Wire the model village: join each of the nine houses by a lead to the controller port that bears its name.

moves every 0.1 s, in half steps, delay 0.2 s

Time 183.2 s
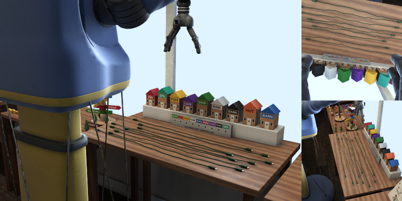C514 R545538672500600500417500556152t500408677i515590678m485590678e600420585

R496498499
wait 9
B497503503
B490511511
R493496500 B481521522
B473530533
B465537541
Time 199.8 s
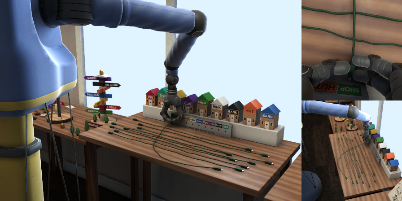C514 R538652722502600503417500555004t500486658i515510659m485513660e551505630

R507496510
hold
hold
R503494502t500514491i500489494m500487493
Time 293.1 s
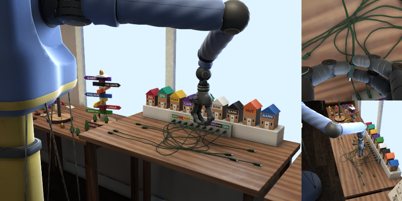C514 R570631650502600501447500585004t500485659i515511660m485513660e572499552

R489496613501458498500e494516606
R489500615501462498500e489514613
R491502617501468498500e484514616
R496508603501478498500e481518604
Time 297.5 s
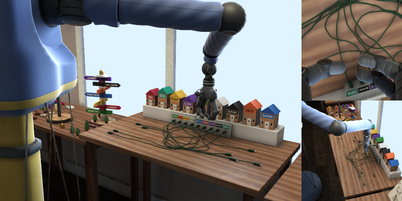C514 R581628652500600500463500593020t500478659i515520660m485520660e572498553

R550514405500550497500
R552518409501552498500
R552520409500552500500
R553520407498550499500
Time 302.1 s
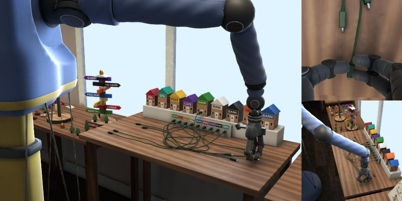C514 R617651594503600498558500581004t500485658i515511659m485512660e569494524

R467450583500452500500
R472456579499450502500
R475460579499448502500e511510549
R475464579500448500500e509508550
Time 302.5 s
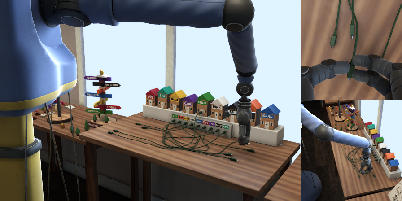C514 R610640612503600499529500596004t500485658i515511659m485512660e570495529

R474464583500446500500e509506555
R471470581500446500500
R470478575500448500500
R466484577500448500500
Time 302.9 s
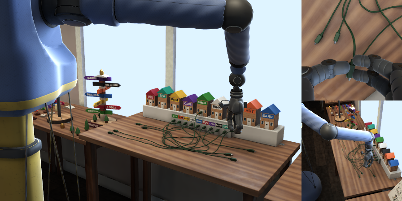C514 R605633629503600500490500600004t500485658i515511659m485512660e571496539

R462488579500448500500
R459490580500450500500
R458492581500450500500
R457496586500450500500e501508581
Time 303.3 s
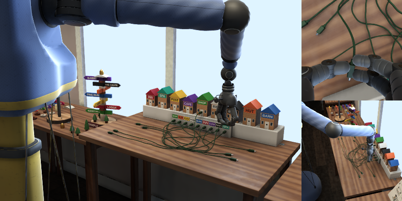C514 R598631646502600501453500588004t500485658i515511659m485512660e572498551

R458500591500452500500
R465502594500458500500
R479508590500470500500
R492510580500482500500
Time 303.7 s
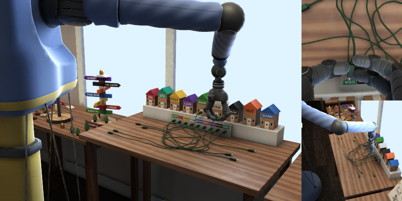C514 R590631665501600502425500566004t500485658i515511659m485512660e572500569

R503508558
R509502537501498498500
R506498515
R500496503
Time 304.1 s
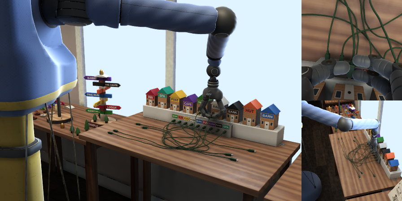C514 R589633680501600501417500556004t500485658i515511659m485512660e570503582

hold
hold
R504496505499496502500
R507496510496492502500
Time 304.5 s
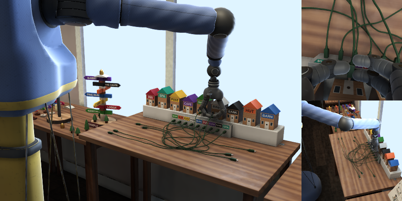C514 R590633682501600502417500556004t500485658i515511659m485512660e570503583

R509496515496494502500
R506496515
R509496512
R507494510
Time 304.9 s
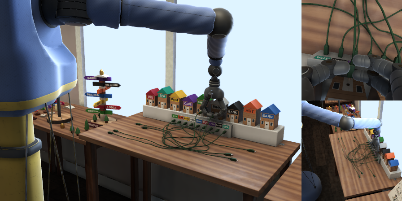C514 R592634684500600499415500553004t500485658i515511659m485512660e568504588

R507494510
R506496512
R509496515
R511494516
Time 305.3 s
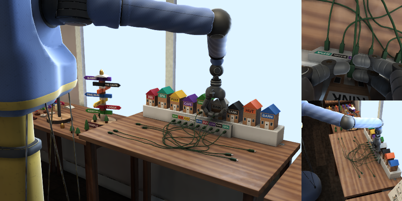C514 R594633686499600499415500553004t500485659i515511659m485513660e568504591

hold
hold
hold
R502494504t500514491i500489494m500487493
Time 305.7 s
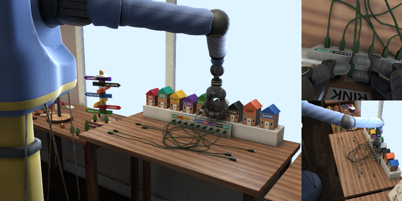C514 R594634688500600499415500553004t500485659i515511659m485513660e567505592

R499494502t500506495i500497497m500495496
Rt500496499i500506500m500504499
R499494502t500493501i500510501m500508500
Rt500492501i500510501m500508500
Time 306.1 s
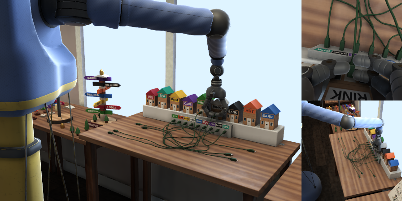C514 R594634688500600500415500553005t500485658i515511659m485513660e567504592

R498490499t500493501i500506501m500507501
R492474491t500495500i500502500m500505500e500488503
R485458481499502502500m500503500
R470452454499512502500t500499500m500499500
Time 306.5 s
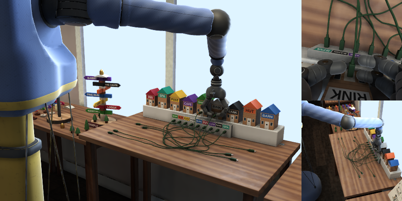C514 R594633688500600500415500553020t500478659i515521660m485521660e568504591

R458460430500524500500t500502500
R464470412500536500500
R478484407500544500500
R500500412500548500500t500501500m500499500
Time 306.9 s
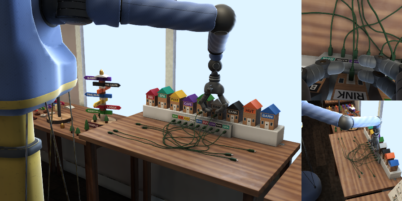C514 R588625677501600500423500563023t500476659i515521660m485522660e571499574

R521510417502550501500
R536516427502550501500
R545518431500550500500
R549520439500550500500
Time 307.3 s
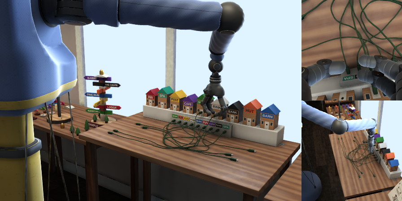C514 R589625661501600501446500584021t500477659i515521660m485521660e572499561

R552522442500552500500
R553524445500552497500e499502482
R555528444500550497500e500502490
R559530447501548498500
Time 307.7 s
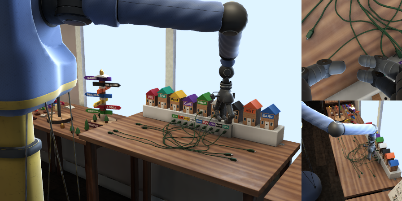C514 R602631646501600500486500599021t500478659i515521660m485521660e572499550

R560534445501548498500
R559542442500548497500
R558546444500544497500
R549552452500532497500
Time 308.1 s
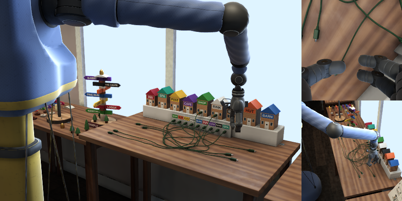C514 R615639634502600500522500597021t500478659i515521660m485521660e572500548

R535554464500520497500
R519546479
R507532490
R501516496
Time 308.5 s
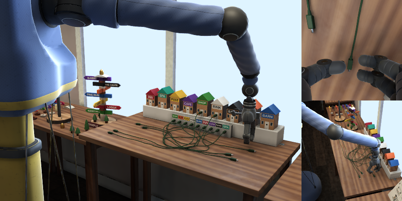C514 R625651625503600498543500590021t500478659i515521660m485521660e572505550

hold
hold
hold
R498504503500504500500
